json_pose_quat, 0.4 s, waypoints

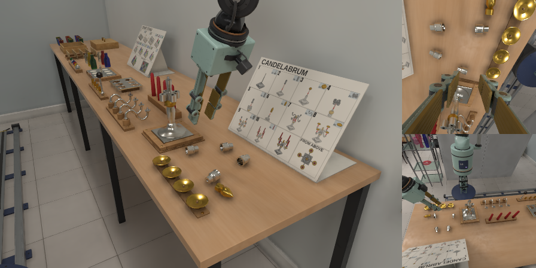R 794 -256 188, -5 40 -92, -99 -11 1, 46. Base. Camera 412 -921 507, 44 78 -45, 87 -50 -2
{"arm": {"position": [0.794, -0.256, 0.188], "rotation": [0.135, -0.729, 0.653, 0.155], "gripper": 0.046}, "base": [0.000, 0.000, 0.000]}

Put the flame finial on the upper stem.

{"arm": {"position": [0.789, -0.395, 0.125], "rotation": [0.222, -0.716, 0.608, 0.261]}}
